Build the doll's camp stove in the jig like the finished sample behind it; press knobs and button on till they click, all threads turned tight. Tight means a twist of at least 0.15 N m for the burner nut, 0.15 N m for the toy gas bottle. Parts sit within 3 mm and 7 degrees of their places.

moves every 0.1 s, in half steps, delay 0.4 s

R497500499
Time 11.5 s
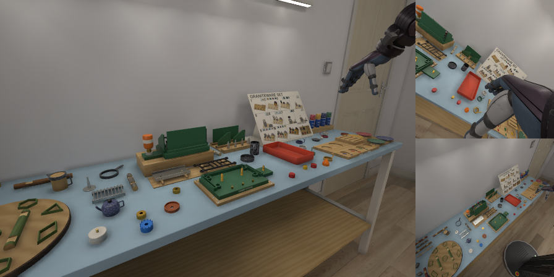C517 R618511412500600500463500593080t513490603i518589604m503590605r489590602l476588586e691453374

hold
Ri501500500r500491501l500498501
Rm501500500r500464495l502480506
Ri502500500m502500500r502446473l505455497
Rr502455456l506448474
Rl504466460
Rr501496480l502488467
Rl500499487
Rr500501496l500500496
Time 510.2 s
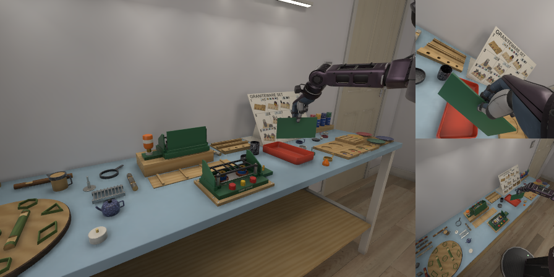C517 R594543457500600500491500600000t513535604i520545605m505544605r492535547l482535542e636496378

hold
R482500495500498500500
R462502494500494500500
R429504492503490501500
R403506489503488501500t506540470r500501500
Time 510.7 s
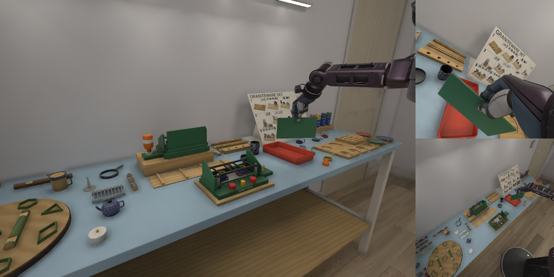C517 R594543457500600500492500600000t513535604i520545605m505544605r492535547l482535542e636496378

R384506487503486501500
R382508486503484501500
R382508486503484501500
R381508485503482501500
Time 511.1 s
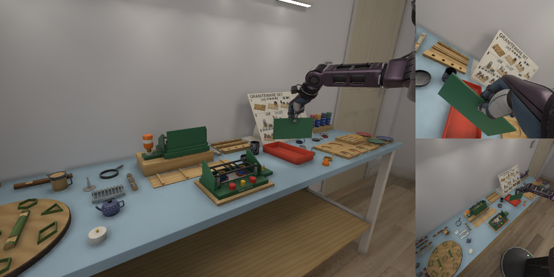C517 R588543456500600500488500599000t513535604i520545605m505544605r492535547l482535542e634496380

R380508480503482501500
R385508470504482502500
R394510454504484502500
R403510436502484503500
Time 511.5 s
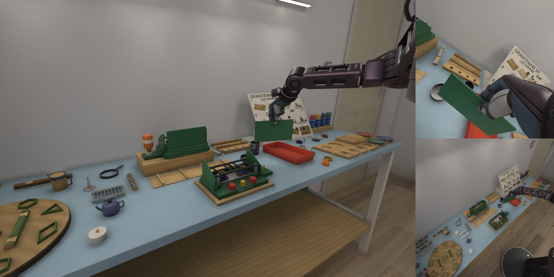C517 R566545454500600502479498598000t512535604i520544605m505544605r492536547l482535542e625496387

R409508424501484502500
R412508417501482502500
R413508414503482501500
R415510415504484502500
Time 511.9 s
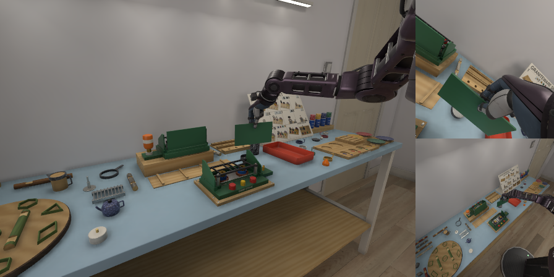C517 R545547449499600504468496595000t512535604i520544605m505544605r492536547l482535542e611505389

R423512422504486502500
R432516432501488502500
R454516454501490502500
R475514474
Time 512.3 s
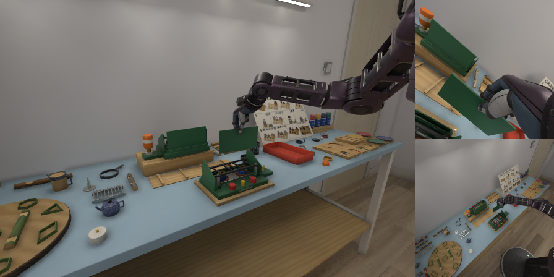C517 R526549432498600506457494590000t512535604i520544605m505544605r492536547l482535542e601515387

R490510490
R497504495
hold
hold
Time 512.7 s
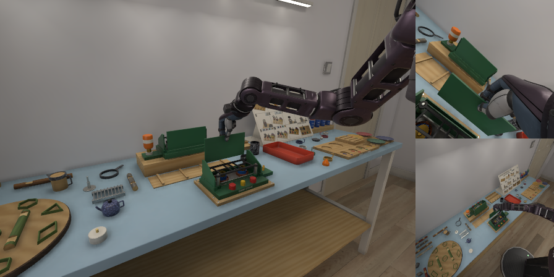C517 R515552422496600507451492587000t512535604i520544605m505544605r492536547l482535542e595519384

hold
hold
hold
hold
hold
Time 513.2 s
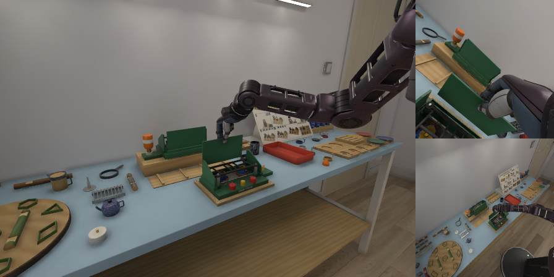C517 R514553420496600507450492586000t512535604i520544605m505544605r492536547l482535542e594520383

R502498499
hold
R502498499
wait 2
R501506494502500496500
R502514489503500493500
R501522487505500489500
R501526487504500492500
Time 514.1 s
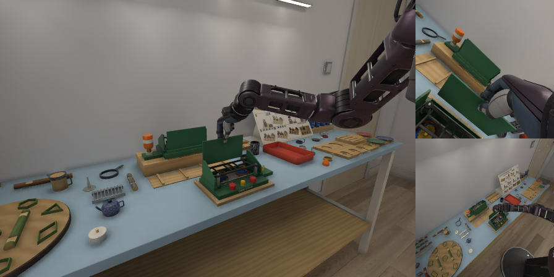C517 R514553421496600507450492586000t512535604i520544605m505544605r492536547l482535542e594520384

R499524491503500493500
R498522494502500496500
R495514496
R494510495
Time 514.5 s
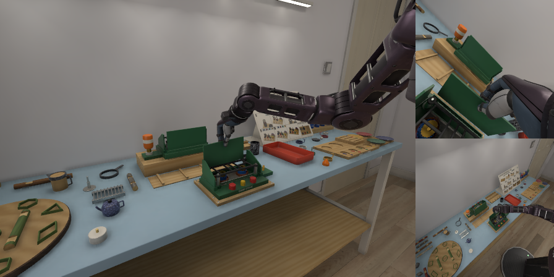C517 R515557419501600509450492586000t512535604i520544605m505544605r492536547l482535542e593522382

R497506495499500503500t507540471i494477486m497476483
R501506497497500507500
R506510501496500508500
R507512503496500508500
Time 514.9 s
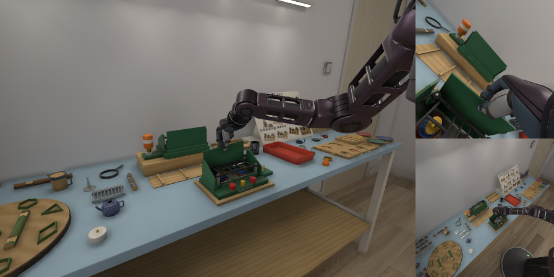C517 R514560418503599510450493586000t512535604i520544605m505544605r492536547l482535542e592523381

R506512501497500507500
R503510501498500504500
R502506499
hold
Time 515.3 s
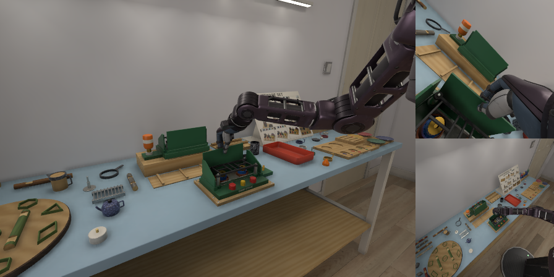C517 R515562419499600508450493586000t512534604i520544605m506544605r492536547l482535542e594523381

hold
hold
hold
hold
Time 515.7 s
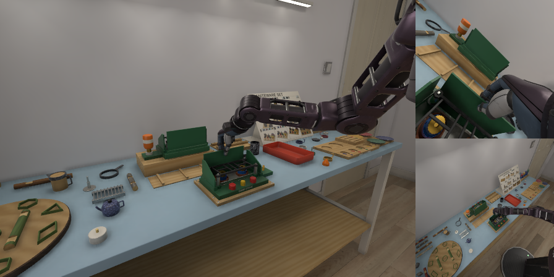C517 R515564419497600507450493586000t512534604i520544605m506544605r492536547l482535542e595523380

hold
Rt502523489i497488494m498487493
Rt499500500i500499500m500499500
Rt500498500i500502500m500502500
Rt500498500i500504500m499503500
Rt500499499
hold
Ri500499500m499501500
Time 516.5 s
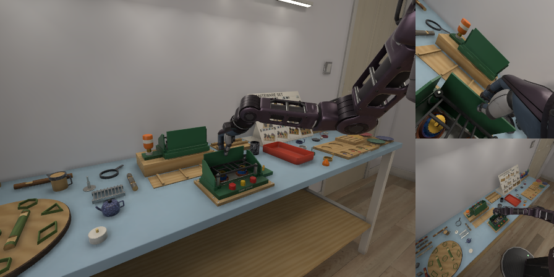C517 R515563419497600507450493586000t513533604i520545605m507544606r492536547l482535542e595523380

hold
Rt500494500i500504500m500506499r500500502l500499501
Rt500494501i500506501m500506500r500500503l500498504
Rm500505500r500499503l500499503
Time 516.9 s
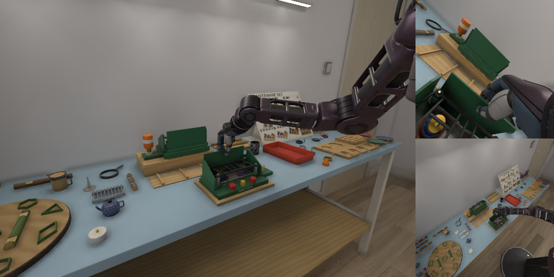C517 R515564419497600507450493586004t513531604i520548605m506547606r492536547l482535542e595523380

Ri500503500r500498506l501499505
R499492498t500494500i500506500m500506500
R499482498t500495500m500505500l500500503
R500466500
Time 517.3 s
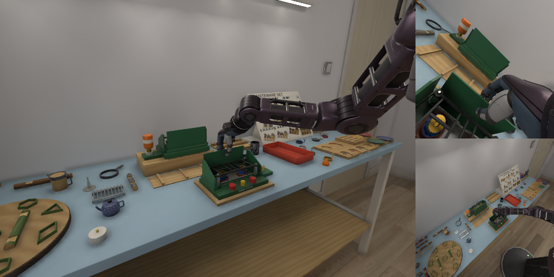C517 R515564419497600507450493586014t512526604i520553606m505553605r492536550l481534545e595523380

R504452502500502500500r500500501l500500501e505480518
R515450514500510500500t500493500i500507500m500507500l501499501e509478520
R531464535500520500500
R550484556497532499500
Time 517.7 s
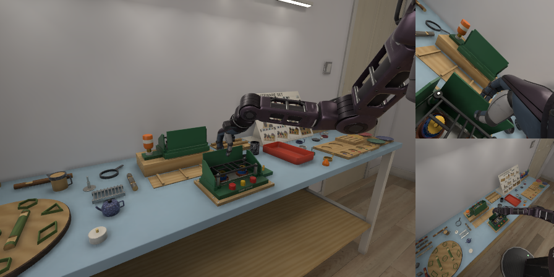C517 R515562419497600507450493586024t512521604i520558606m505558605r492534554l482533549e595523380

R565494574497542499500
R575502582497548499500
R579506587499550498500
R581512587499552498500
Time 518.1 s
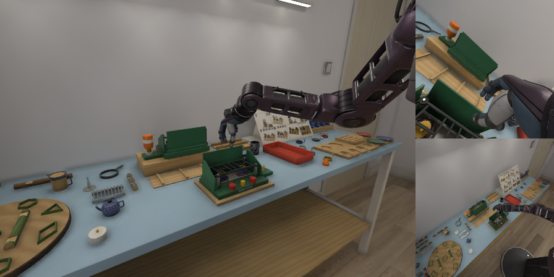C517 R519554423497600507457493590036t512515604i520564606m505564605r492534555l482533550e596520384

R580514586497552499500
R585516575497550499500e501488509
R592518561497550499500e510486508
R603516544500550500500e528478510
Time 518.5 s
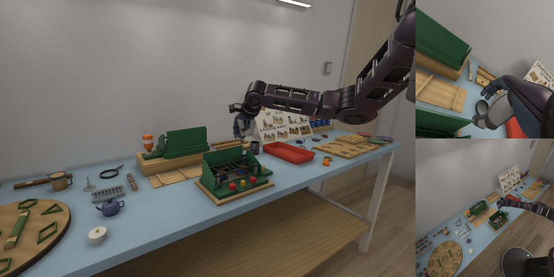C517 R535555441500600505490495599038t512514604i520565606m505565605r492534555l482532550e598518385

R612518530500552500500e543466514
R618516521498552501500e552458516
R616516518498550501500e547460512
R615516516498548501500e536470507
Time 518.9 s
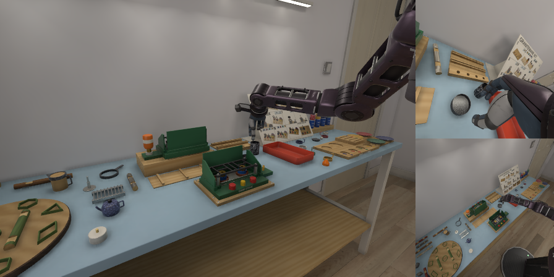C517 R549558453501600503519497598038t512514604i520565606m505565605r492534555l482532550e599516386

R613518517497548499500e528472505
R599516515497542499500e522472507
R576510511497532499500e513472513
R545504506500520500500e506478513
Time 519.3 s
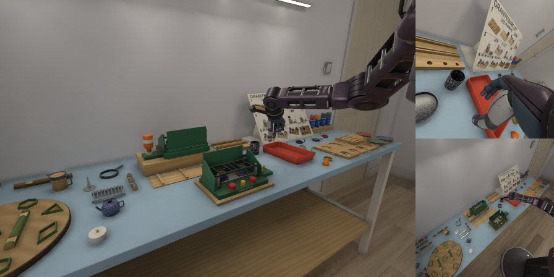C517 R574562458500600502553498585038t512514604i520565606m505565605r492534555l482532550e609508389

R520500501500510500500
hold
R499498498
hold
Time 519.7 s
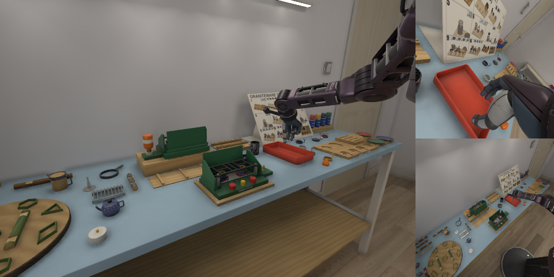C517 R588565460500600500570500572038t512514604i520565606m505565605r492534555l482532550e612504390

hold
B499497500
B499492500
B497486500
B496480500
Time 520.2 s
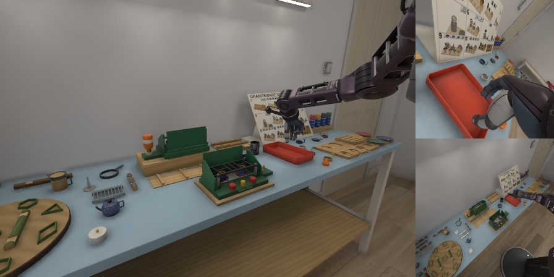C517 R590565461500600500572500570038t512514604i520565606m505565605r492534555l482532550e612502391

B495474501
B495468501
B493463501
B492459500
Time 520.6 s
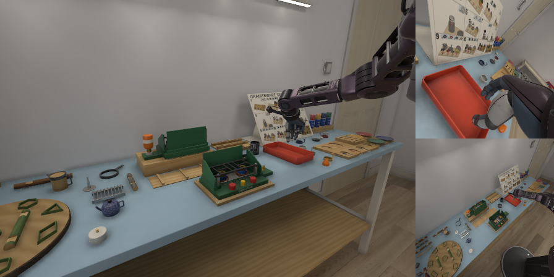C517 R592565463500600500572500570038t512514604i520565606m505565605r492534555l482532550e614502393

B491454500
B491451500
B490447501
B490444501
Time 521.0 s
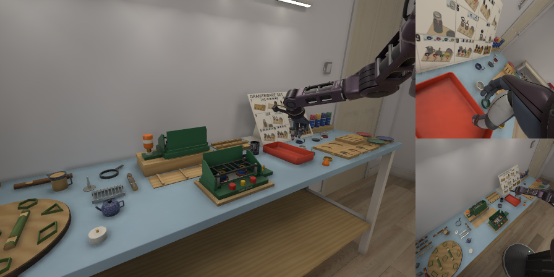C517 R602565473500600500572500570038t512514604i520565606m505565605r492534555l482532550e623502401

B489441501
B488438501
B488436501
B488436501
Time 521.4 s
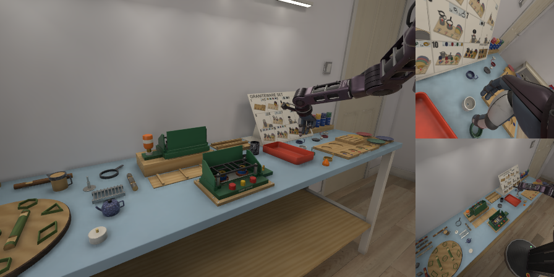C517 R617565487500600500571500570038t512514604i520565606m505565605r492534555l482532550e638502415

B488435501
B488436501
B488436501
B488439501
